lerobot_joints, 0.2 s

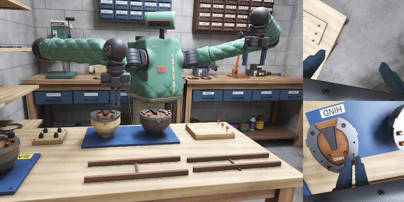R joints 117 76 -113 109 -81 93 -131, 668 -522 981, -5 1 -100, 28 96 0, 8. L joints 111 42 -92 104 -72 98 -117, 734 147 1141, 0 0 -100, 0 100 0, 110. Torso joints 570. Base. Camera 1479 -758 1198, -87 42 -24, 43 90 2
{"right_j1.pos": 116.8, "right_j2.pos": 75.6, "right_j3.pos": -112.8, "right_j4.pos": 109.3, "right_j5.pos": -81.4, "right_j6.pos": 92.5, "right_j7.pos": -131.2, "right_grip.pos": 7, "left_j1.pos": 111.3, "left_j2.pos": 41.6, "left_j3.pos": -91.9, "left_j4.pos": 103.9, "left_j5.pos": -71.9, "left_j6.pos": 97.8, "left_j7.pos": -116.8, "left_grip.pos": 100, "t1.pos": 570.4, "forward.pos": 0.0, "left.pos": 0.0, "turn_left.pos": 0.0}

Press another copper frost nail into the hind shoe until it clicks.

{"right_j1.pos": 115.9, "right_j2.pos": 75.8, "right_j3.pos": -112.9, "right_j4.pos": 109.5, "right_j5.pos": -81.9, "right_j6.pos": 91.6, "right_j7.pos": -131.2, "right_grip.pos": 0, "left_j1.pos": 111.3, "left_j2.pos": 41.6, "left_j3.pos": -91.9, "left_j4.pos": 103.9, "left_j5.pos": -71.9, "left_j6.pos": 97.8, "left_j7.pos": -116.8, "left_grip.pos": 100, "t1.pos": 570.4, "forward.pos": 0.0, "left.pos": 0.0, "turn_left.pos": 0.0}
